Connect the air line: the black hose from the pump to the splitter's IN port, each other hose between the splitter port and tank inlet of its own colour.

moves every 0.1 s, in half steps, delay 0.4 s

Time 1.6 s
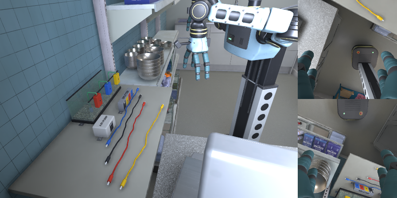C530 R562553530500600500521500402112t519434631i519566631m481566631r481434631e585494603 L541572428500600500479500598112t519566631i519434631m481434631r481566631e614529409

R503500502 L503498502
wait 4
R501498503
hold
hold
hold
R502500504 Lt500499500i500501500m500501500r500499500
R504500515 Lt500488500i500512500m500512500r500488500
R505500528
R508500549e496522548 Lt500489500i500511500m500511500r500489500
R511500566e497532564 Lt500489500i500511500m500511500r500489500
R512500571e500536568 Lt500489497i500511499m500511499r500489499
R511500568e500538563 Lt500489493i500511495m500511495r500489495
R509498557e498536552 Lt500486485i500511488m500511488r500489488
R508498542e494530540 Lt500485483i500517482m500517482r500483482
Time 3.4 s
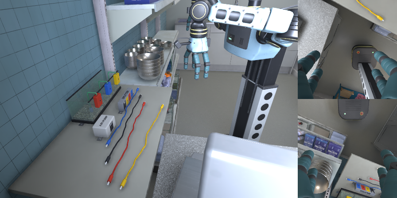C530 R562554535500600500521500402112t519434631i519566631m481566631r481434631e585496609 L541572428500600500479500598087t519551631i519447631m481447631r481553631e615529409

R505500525 Lt500488487i500514485m500514485r500486485
R503500514 Lt500491491i500511488m500511488r500489488
L502500501t500491496i500509493m500509493r500491493
Lt500491498i500508496m500508496r500492496
Lt500496499i500508498m500508498r500492498
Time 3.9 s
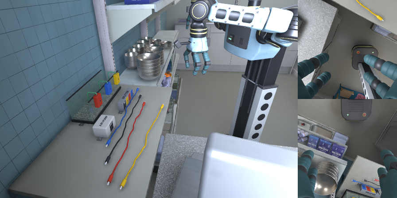C530 R564553546500600500521500402112t519434631i519566631m481566631r481434631e585503619 L541572428500600500479500598044t519529613i519469616m481469616r481531616e614529409

Lt500496499i500503498m500503498r500497498
Lt500493496i500508494m500508494r500492494
Lt500498499i500503498m500503498r500497498
R503498502 L503498502t500497498i500508497m500508497r500493497
R505498503 Lt500503502i500499503m500499503r500501503
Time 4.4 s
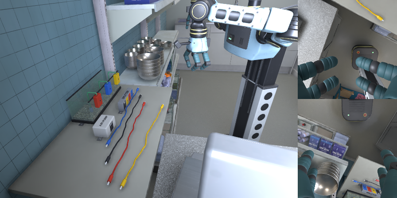C530 R564554546500600500521500402112t519434631i519566631m481566631r481434631e585503620 L541572428500600500479500598023t519519609i519480609m481480609r481520609e614529409

hold
hold
L503498502i500498501m500498501
hold
hold
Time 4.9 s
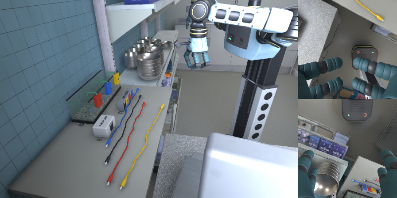C530 R564553547500600500521500402112t519434631i519566631m481566631r481434631e585503620 L541572428500600500479500598017t519517608i519484608m481484608r481516608e614529409

L502498504
L500502514506500502500
L496510534517502504500
L490518561530502506500e498508499
L487520590545502509500e497512498
L482520621561498510500e497514498
L481512647578494510500e499522494
L479496668594484509500e497528493
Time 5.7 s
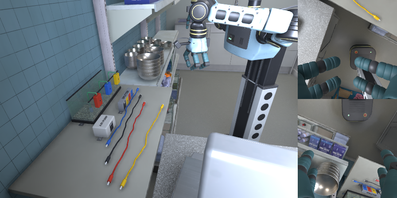C530 R564553547500600500521500402112t519434631i519566631m481566631r481434631e585503620 L541573432499600507480493598019t519518609i519482609m481482609r481517609e614530408

L474472679608472506500e501530491
L465448675619458499500e501534491
L452426654629442489500e505538489
L433414619632424477500e505540489
L413418574632408460500e508542488
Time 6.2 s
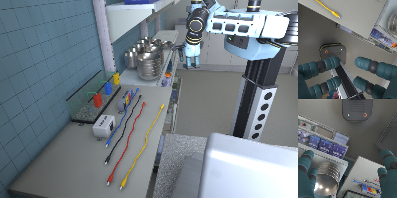C530 R564553547500600500521500402112t519434631i519566631m481566631r481434631e585503620 L536574461491584554477446581019t519518609i519482609m481482609r481518609e614534408

L395438522627396439500e507542490
L387472478620388420500e506542492
L387510449611386402500e501534496
L399552438601386385500
L417592441587390373500e475512512
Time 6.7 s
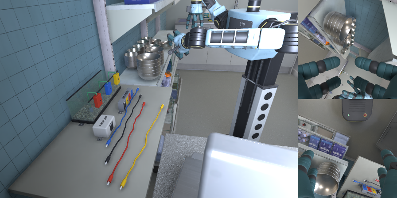C530 R564553547500600500521500402112t519434631i519566631m481566631r481434631e585503620 L522558485461523589444417496019t519518609i519482609m481482609r481518609e614540406

L442622458568396369500e459510521
L474640477546406369500e444500532
L514646497530416372500e432498543
L551640513516426375500e431494547
L587622526505438380500e436494548
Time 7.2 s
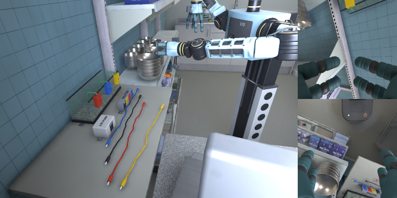C530 R564553547500600500521500402112t519434631i519566631m481566631r481434631e585503620 L501567474417521552446495416019t519518609i519482609m481482609r481518609e612544407

L611600533498448387500e439490550
L627578534490458394500e444494549
L632554535486468403500
L628534530483476415500
L617518524484482428500
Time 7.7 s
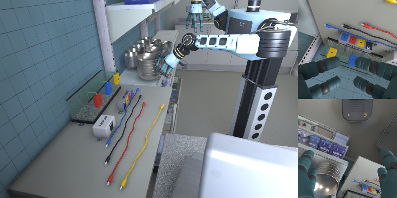C530 R564553547500600500521500402112t519434631i519566631m481566631r481434631e585503620 L509594474441578520505528404019t519518609i519482609m481482609r481518609e600544414

L598504519485488441500
L576498513487492455500
L552496509490496469500
L531496504
L516496501497500491500
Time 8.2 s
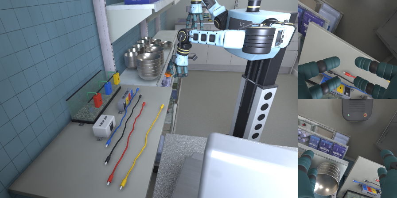C530 R564553547500600500521500402112t519434631i519566631m481566631r481434631e585503620 L533602480488599505533509406019t519518609i519482609m481482609r481518609e593542422

L507498500
hold
hold
hold
hold
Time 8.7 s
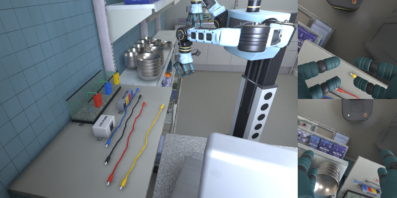C530 R564553547500600500521500402112t519434631i519566631m481566631r481434631e585503620 L540602481502600500535500406019t519518609i519482609m481482609r481518609e591542424

B503503496
B508511487
B515520475
B523529463
B530536454
B535542446
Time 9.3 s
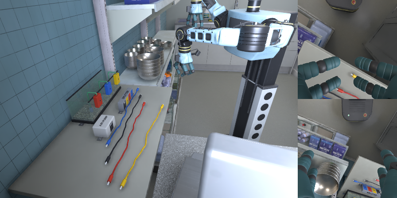C530 R564553547500600500519500402112t519434631i519566631m481566631r481434631e586503619 L539601481502600500533499406019t519518609i519482609m481482609r481518609e588542423

B539546440
B542549435
B544551432
B544552431
B543551433
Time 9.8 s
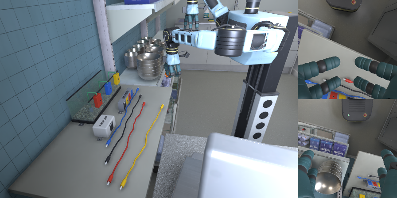C530 R555553539500600500502500400112t519434631i519566631m481566631r481434631e590503607 L519602478502600500517500401019t519518609i519482609m481482609r481518609e558542414

B540548437
B537544443
B532538450
B526531459
B519523469
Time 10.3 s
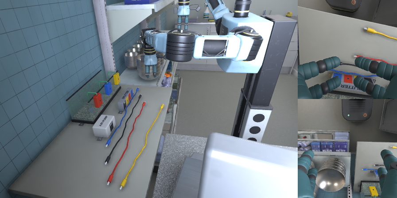C530 R542553531500600500478500403112t519434631i519566631m481566631r481434631e592503589 L492602481502600500492500400019t519518609i519482609m481482609r481518609e515542409

B512515481
B505507492
hold
hold
hold
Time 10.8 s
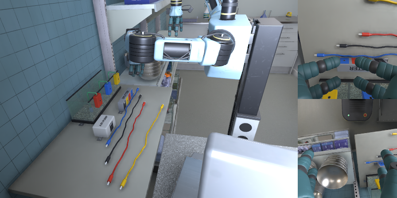C530 R533553529501600500464500407112t519434631i519566631m481566631r481434631e592503579 L477602486502600499478500402019t519518609i519482609m481482609r481518609e490542412

hold
hold
hold
hold
hold
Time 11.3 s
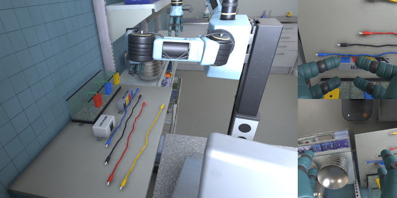C530 R534553529500600500464500407112t519434631i519566631m481566631r481434631e592503579 L478602487502600499478500402019t519518609i519482609m481482609r481518609e490542412

hold
hold
hold
L501514498
L503530499
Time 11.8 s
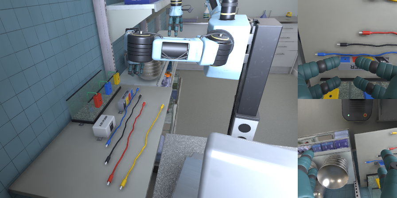C530 R534553529500600500464500407112t519434631i519566631m481566631r481434631e592503579 L478602487502600499478500402019t519518609i519482609m481482609r481518609e489542412

L504554498
L504574498
L503588499
L503596499
L503596499e498538513
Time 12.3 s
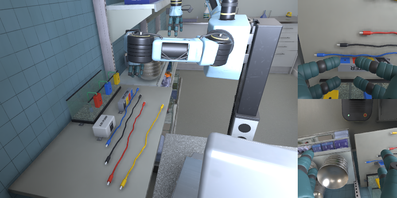C530 R534553529500600500464500407112t519434631i519566631m481566631r481434631e592503579 L477605487502600499478500402019t519518609i519482609m481482609r481518609e489543412

L504594498
L504586498
L504578498
L503566499
L503556499
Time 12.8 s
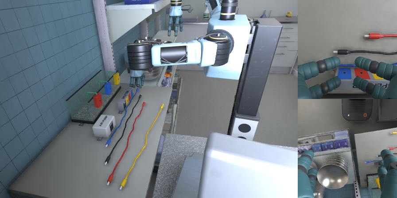C530 R534553529500600500464500407112t519434631i519566631m481566631r481434631e592503579 L478623487502600499478499402019t519518609i519482609m481482609r481518609e489551414

L501542498
L504532498
L509520497502496501500
L517510497502492501500
L522502496502488501500
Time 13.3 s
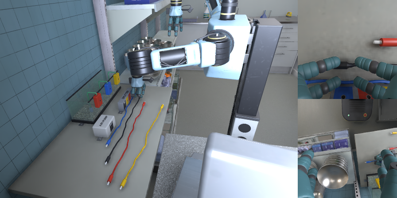C530 R534553529500600500464500407112t519434631i519566631m481566631r481434631e592503579 L478637487502600499478500402019t519518609i519482609m481482609r481518609e489557416

L525500495500488500500
L525500495500488500500
L522498496501488498500
L517486497r500501500
L509468497500496500500r500501501e498478496
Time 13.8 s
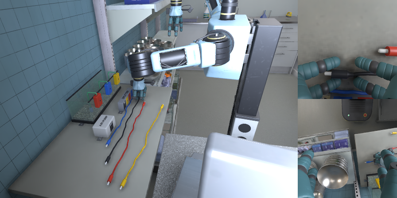C530 R534553529500600500464500407112t519434631i519566631m481566631r481434631e592503579 L480639486501600500483500401019t519518609i519482609m481482609r481517609e489559415

L504448498500506500500
L499438497500516500500
L498450499498530499500
L498470496498540499500
L499488497500546500500
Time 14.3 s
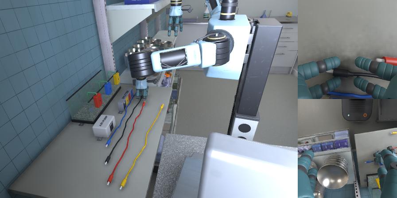C530 R534553529500600500464500407112t519434631i519566631m481566631r481434631e592503579 L483635486502600500488500401019t519518609i519482609m481482609r481518609e489556413

L501496496500548500500r500500499
L501500496500550500500
L501500496500550500500
L501500496500552500500
L501500496500550500500
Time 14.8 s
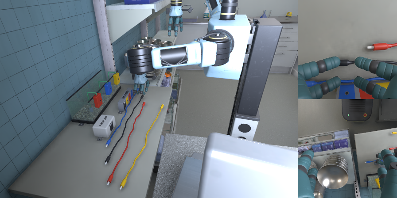C530 R534553529500600500464500407112t519434631i519566631m481566631r481434631e591503579 L483629486502600500464500407019t519518609i519482609m481482609r481518610e489553412

L501500496500550500500
L501500496500550500500e499496504
L501500496500552500500
L501500496500552500500
L501500496500550500500
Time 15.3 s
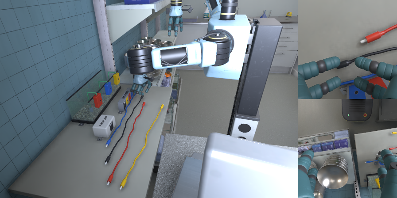C530 R534553529500600500464500407112t519434631i519566631m481566631r481434631e592503579 L482630485502600499434500425019t519518609i519482609m481482609r481518609e489554412

L501500496500550500500
L501500496499550502500
L501500496499550502500
L501500496499550502500
L501500496500550500500e499494504
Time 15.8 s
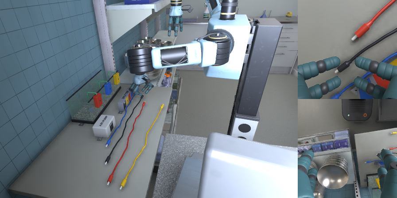C530 R534553529500600500464500407112t519434631i519566631m481566631r481434631e591503579 L482630484502600498413501451019t519518609i519482609m481482609r481518609e489553412

L501500496500552500500
L501500496500550500500
L501500496500548500500
L501500496500544500500
L501500496500540500500
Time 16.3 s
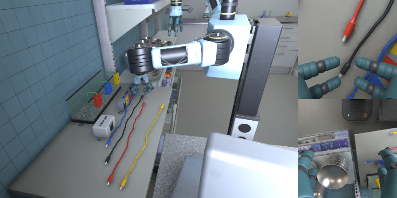C530 R534553529500600500464500407112t519434631i519566631m481566631r481434631e591503579 L482630484500600498401500484019t519518609i519482609m481482609r481518609e489553412

L502500497500534500500
hold
L501498498500512500500
L501498498
hold
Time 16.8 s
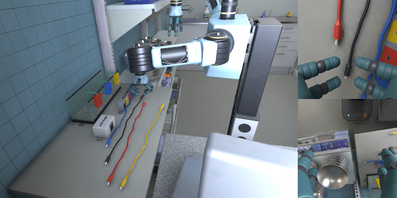C530 R534553529500600500464500407112t519434631i519566631m481566631r481434631e591503579 L482630483500600497401500513019t519518609i519482609m481482609r481518609e489552412

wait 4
L501500498
hold
hold
L502502497500504500500
L502504497500506500500
hold
L501502498500504500500
hold
